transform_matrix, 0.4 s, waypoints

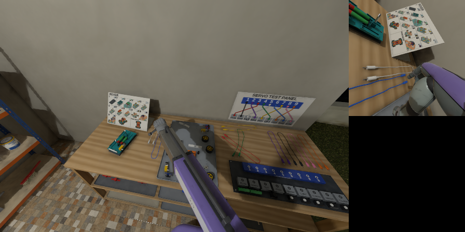R 702 409 923, 17 -20 -97, 79 61 1, 48, tips 15 2 122, 15 93 122, 6 37 87, -9 31 79, -18 32 70. Base. Camera 40 187 1679, 75 13 -65, 17 -99 0
matrix: -0.587 0.792 0.165 0.702 0.766 0.610 -0.201 0.409 -0.260 0.009 -0.966 0.923; gripper: 0.048; thumb: 0.015 0.002 0.122; index: 0.015 0.093 0.122; middle: 0.006 0.037 0.087; ring: -0.009 0.031 0.079; little: -0.018 0.032 0.070
base: 0.000 0.000 0.000

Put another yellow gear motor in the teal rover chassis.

matrix: -0.762 0.501 0.411 0.768 0.441 0.865 -0.239 0.271 -0.475 -0.001 -0.880 0.918; thumb: 0.015 0.001 0.122; index: 0.015 0.092 0.122; middle: 0.006 0.036 0.087; ring: -0.009 0.031 0.077; little: -0.017 0.032 0.070
